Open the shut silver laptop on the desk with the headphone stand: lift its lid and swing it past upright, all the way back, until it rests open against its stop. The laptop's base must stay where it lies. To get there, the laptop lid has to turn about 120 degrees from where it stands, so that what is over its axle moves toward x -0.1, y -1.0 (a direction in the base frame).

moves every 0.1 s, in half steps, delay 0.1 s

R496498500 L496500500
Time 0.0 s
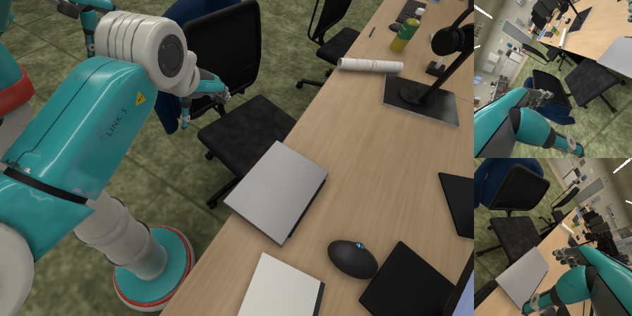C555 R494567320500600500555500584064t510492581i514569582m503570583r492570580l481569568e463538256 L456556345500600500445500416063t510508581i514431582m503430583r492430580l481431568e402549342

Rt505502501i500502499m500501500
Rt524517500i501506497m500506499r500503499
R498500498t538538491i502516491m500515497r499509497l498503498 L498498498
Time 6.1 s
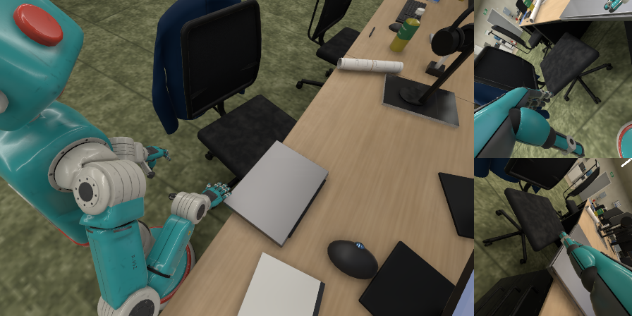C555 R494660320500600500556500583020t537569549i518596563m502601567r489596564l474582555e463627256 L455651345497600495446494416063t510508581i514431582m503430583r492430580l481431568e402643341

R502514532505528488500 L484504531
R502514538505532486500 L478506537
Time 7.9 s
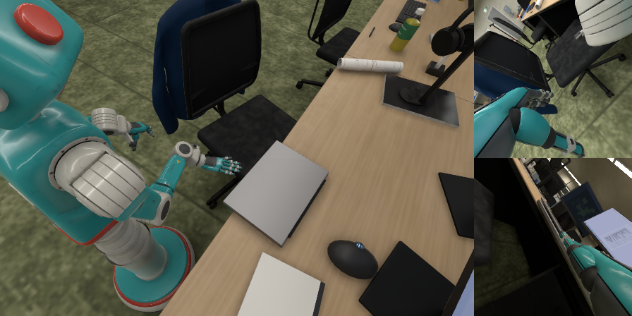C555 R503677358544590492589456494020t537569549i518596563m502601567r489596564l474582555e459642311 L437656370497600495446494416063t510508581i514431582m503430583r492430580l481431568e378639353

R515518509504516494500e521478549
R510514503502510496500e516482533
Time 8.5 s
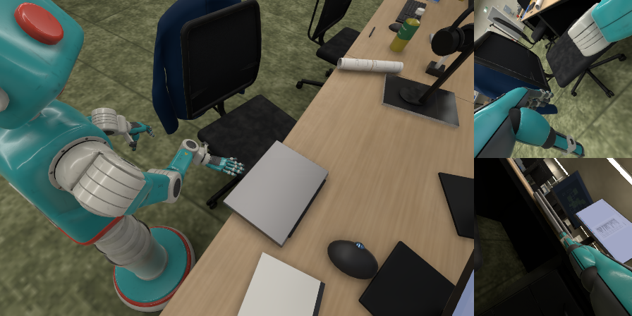C555 R507682361548587488585451481020t537569549i518596563m502601567r489596564l474582555e464637321 L437656370497600495446494416063t510508581i514431582m503430583r492430580l481431568e378639353

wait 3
L500498496
R498496496
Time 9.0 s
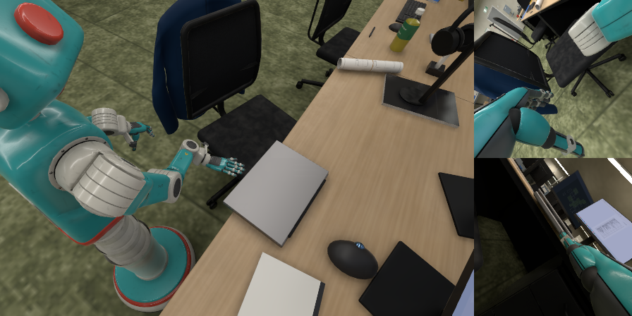C555 R507682361548587488585451481020t537569549i518596563m502601567r489596564l474582555e464637321 L437656370497600495446494416063t510508581i514431582m503430583r492430580l481431568e378639353

hold
hold
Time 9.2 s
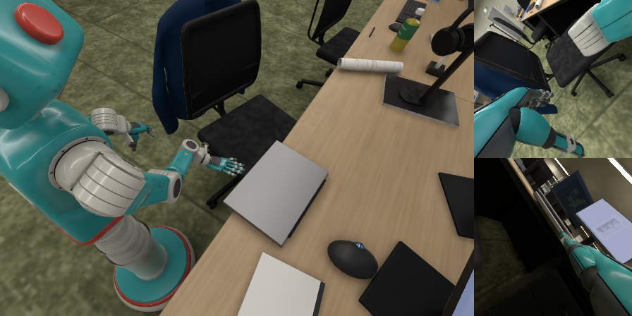C555 R507682360548587488585451481020t537569549i518596563m502601567r489596564l474582555e464637321 L437655370497600495446494416063t510508581i514431582m503430583r492430580l481431568e378639353

hold
R502498496
R504498496
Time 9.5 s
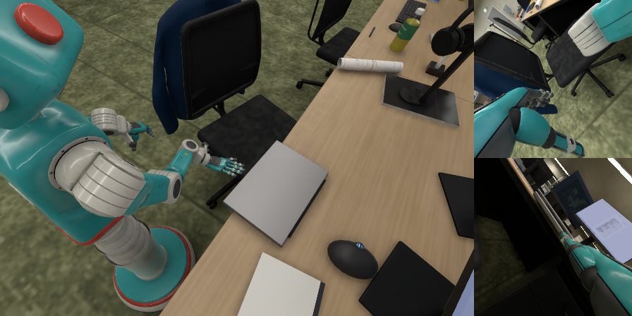C555 R507682360548587488585451481020t537569549i518596563m502601567r489596564l474582555e464638320 L437655370497600495446494416063t510508581i514431582m503430583r492430580l481431568e378639353

R506498494
R506496494e512500495
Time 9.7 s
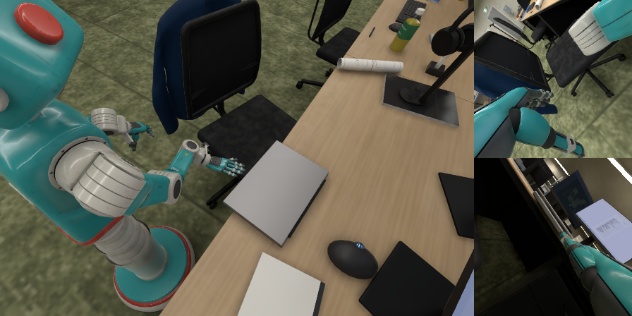C555 R508682360548587488585451481020t537569549i518596563m502601567r489596564l474582555e464638320 L437655370497600495446494416063t510508581i514431582m503430583r492430580l481431568e378639353

R505496492e516500495
R507498492e514500497
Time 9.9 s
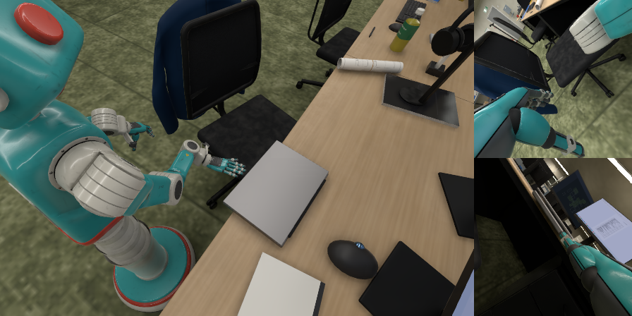C555 R508681360548587488585451481020t537569549i518596563m502601567r489596564l474582555e465638319 L437655370497600495446494416063t510508581i514431582m503430583r492430580l481431568e378639353

R508498494e510500497
R506498494e510500497
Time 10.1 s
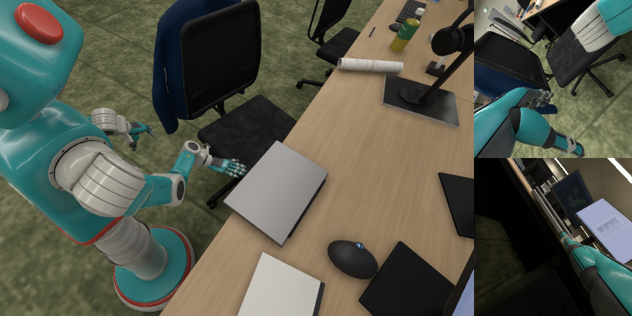C555 R509681359548587488585451481020t537569549i518596563m502601567r489596564l474582555e467638319 L437655370497600495446494416063t510508581i514431582m503430583r492430580l481431568e378639353

R506498494
R505498492
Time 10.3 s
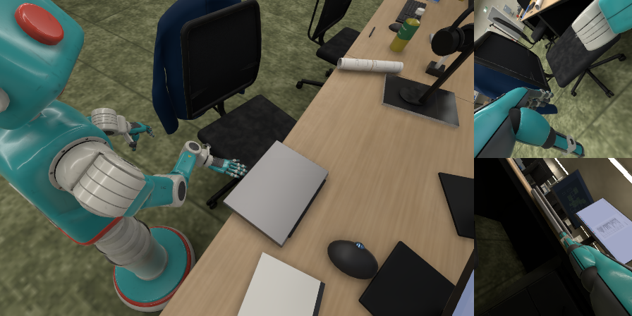C555 R510681358548587488585451481020t537569549i518596563m502601567r489596564l474582555e468638318 L437655370497600495446494416063t510508581i514431582m503430583r492430580l481431568e378639353

R506496494
R500498498m500498501
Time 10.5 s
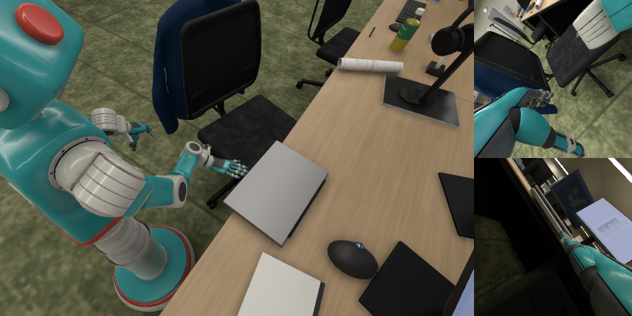C555 R510681358548587488585451481020t537569549i518596563m503601568r489595565l474582555e468638317 L437655370497600495446494416063t510508581i514431582m503430583r492430580l481431568e378639353

R500500498m500499501
Rm500501499
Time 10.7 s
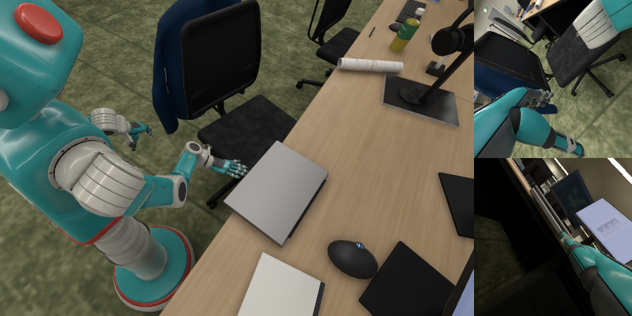C555 R510681358548587488585451481019t537569549i518596563m503600569r489595565l474582555e468638317 L437655370497600495446494416063t510508581i514431582m503430583r492430580l481431568e378639353

hold
Rr499500500
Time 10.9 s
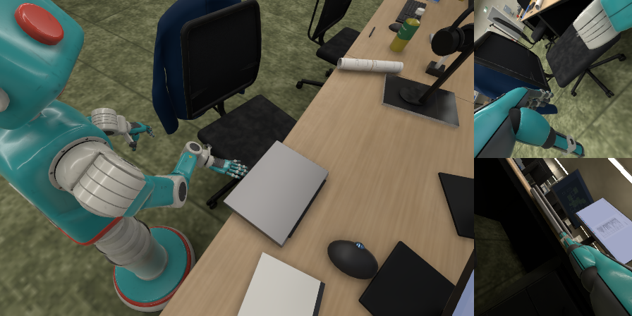C555 R510681358548587488585451481020t537569549i518596563m503601568r489596564l474582555e468638318 L437655370497600495446494416063t510508581i514431582m503430583r492430580l481431568e378639353

Rm500501498
R502500496m500500499
R504498496
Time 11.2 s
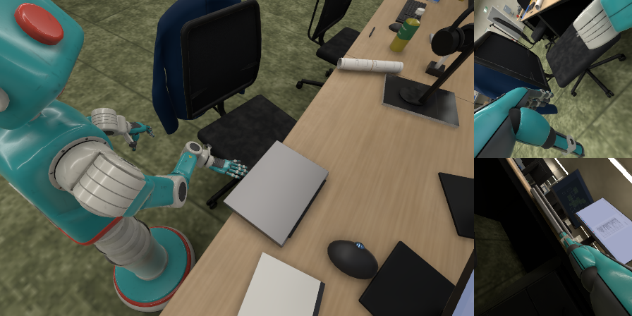C555 R510681358548587488585451481020t537569549i518596563m503601567r489596564l474582555e468638318 L437655370497600495446494416063t510508581i514431582m503430583r492430580l481431568e378639353

R504494494m499500500
R504492494
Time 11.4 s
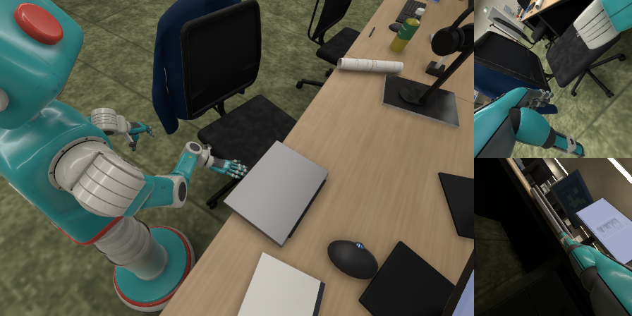C555 R510681358548587488585450481020t537569549i518596563m503601567r489595565l474582555e468638317 L436655370497600495446494416063t510508581i514431582m503430583r492430580l481431568e378639353

R506492494
R506492494m498500500
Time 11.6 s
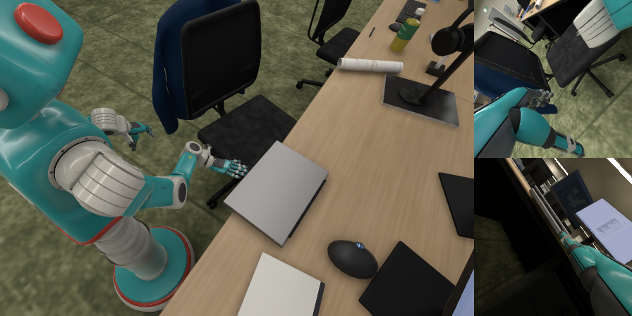C555 R510681358548587488585451481020t537569549i518596563m504600568r489594566l474582555e468639317 L436656370497600495446494416063t510508581i514431582m503430583r492430580l481431568e378639353

R506492494m498501499r499502498
R504490496
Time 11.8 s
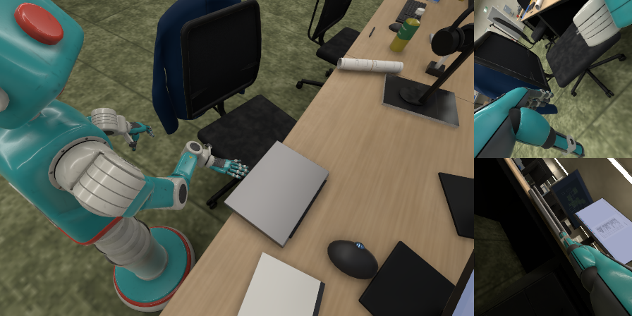C555 R511680358548587488585451481019t537569549i518596563m504600569r489594566l474582555e469639316 L437655370497600495446494416063t510508581i514431582m503430583r492430580l481431568e378639353

R504490496
R504488496m499502498r499500500
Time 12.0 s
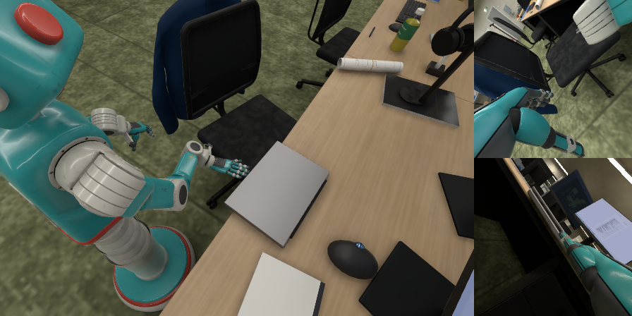C555 R511679357548587488585451481019t537569549i518596563m503600569r488595566l474582555e469639316 L437655370497600495446494416063t510508581i514431582m503430583r492430580l481431568e378639353

R504486494r500501498
R504484494r500503497
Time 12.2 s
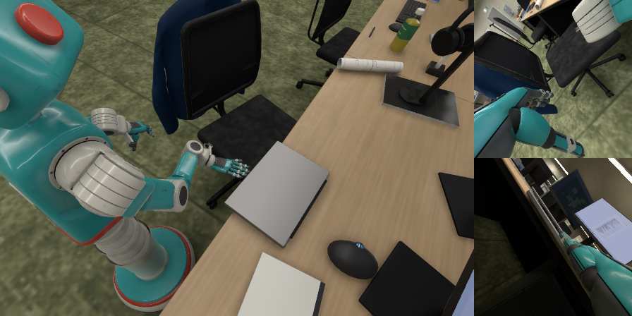C555 R511678357548587488585451481019t537569549i518596563m503598570r488593568l474582555e469639315 L437655370497600495446494416063t510508581i514431582m503430583r492430580l481431568e378639353

R504482496r499503496
R502480496m499504495
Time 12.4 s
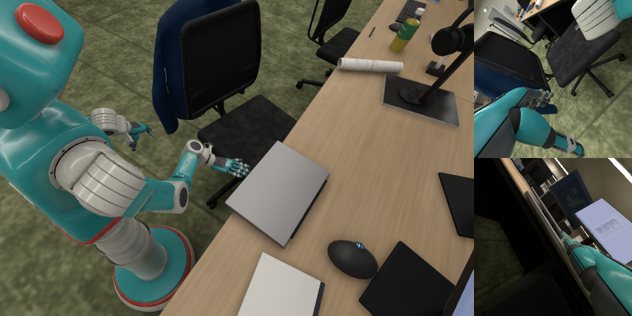C555 R511677357548587488585451481018t537569549i518596563m503598571r489592568l474582555e469639314 L437655370497600495446494416063t510508581i514431582m503430583r492430580l481431568e378639353

R502480496m500504495r499504495
R502486496m500505494r499505494
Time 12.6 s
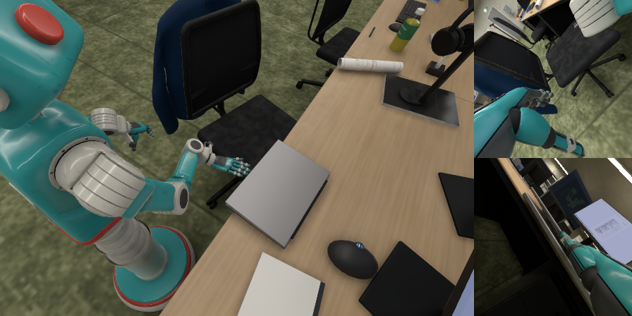C555 R512675357548587488585451481018t537569549i518596563m503597571r488592568l474582555e470640313 L437655370497600495446494416063t510508581i514431582m503430583r492430580l481431568e378639353

Rm499506493r499505494
Rm499506493r499505494
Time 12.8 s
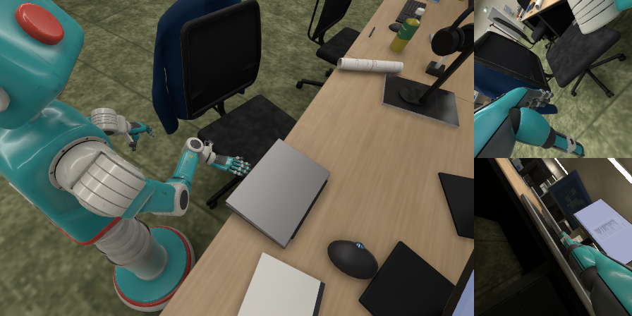C555 R512674357548587488585451481018t537569549i518596563m503598570r489593567l474582555e470640313 L437655370497600495446494416063t510508581i514431582m503430583r492430580l481431568e378639353

hold
Rm499505494r499504495
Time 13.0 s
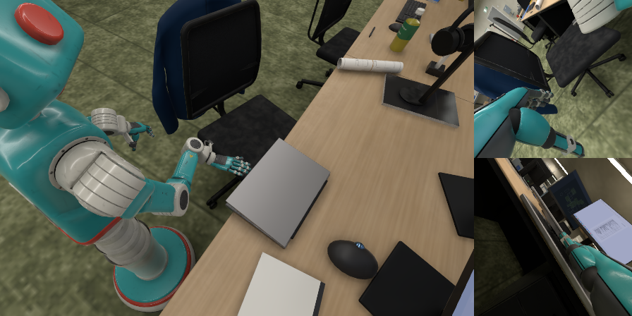C555 R512674357548587488585451481019t537569549i518596563m503600569r489594565l474582555e470640313 L437655370497600495446494416063t510508581i514431582m503430583r492430580l481431568e378639353

R502492498m499505494
R502482496
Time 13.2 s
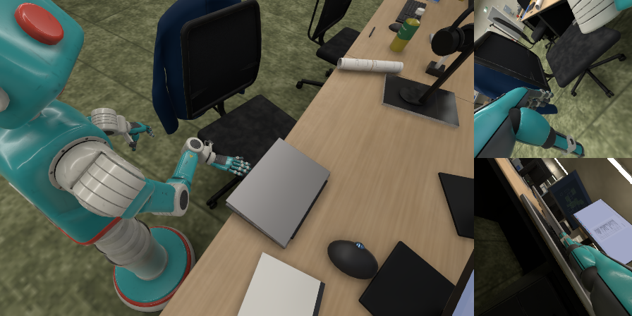C555 R512674357548587488585451481020t537569549i518596563m503600568r489595564l474582555e470640313 L437655370497600495446494416063t510508581i514431582m503430583r492430580l481431568e378639353

R506468494m500505494r499504495
R509456491m500505494r499503497
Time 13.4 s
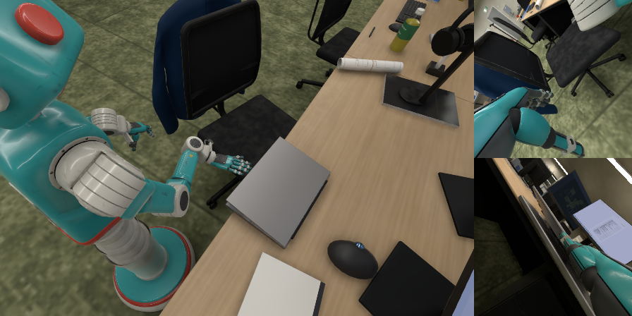C555 R512672356548587488585451481020t537569549i518596563m503601567r489596563l474582555e470640312 L437655370497600495446494416063t510508581i514431582m503430583r492430580l481431568e378639353

R513444489
R519432483r499503496
